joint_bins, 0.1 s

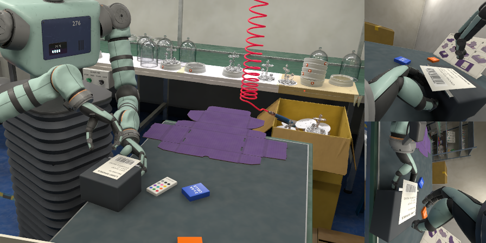R joints 35 45 -32 123 52 -92 23, 499 -180 963, 43 -37 -82, 64 77 0, 44, tips 13 11 105, 18 68 105, 3 67 105. L joints 25 -3 -35 82 1 -37 101, 512 -120 865, 25 -85 -46, -96 -29 1, 45, tips 13 -11 104, 16 -69 105, 4 -68 105. Torso joints 281. Base. Camera 1222 -723 1416, -59 70 -39, 75 66 4

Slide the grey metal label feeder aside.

128 128 128 128 128 128 128 139 128 128 128 128 128 128 128 128 128 129 126 126 127 120 124 137 137 128 128 128 129 128 128 128 128 128 128 128 128 128
